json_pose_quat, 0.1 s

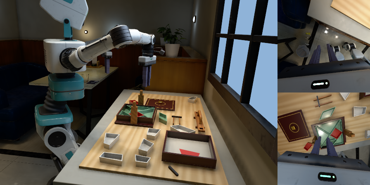R 457 -284 211, -1 1 -100, -85 -53 0, 24. L 407 294 183, 1 0 -100, -5 -100 0, 28. Base. Camera -151 -1390 519, 43 86 -27, 90 -44 4
{"right": {"position": [0.457, -0.284, 0.211], "rotation": [0.001, -0.874, 0.485, 0.004], "gripper": 0.024}, "left": {"position": [0.407, 0.294, 0.183], "rotation": [0.000, -1.000, 0.025, -0.003], "gripper": 0.028}, "base": [0.000, 0.000, 0.000]}

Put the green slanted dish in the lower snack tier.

{"right": {"position": [0.475, -0.317, 0.175], "rotation": [0.001, -0.778, 0.628, 0.000], "gripper": 0.000}}
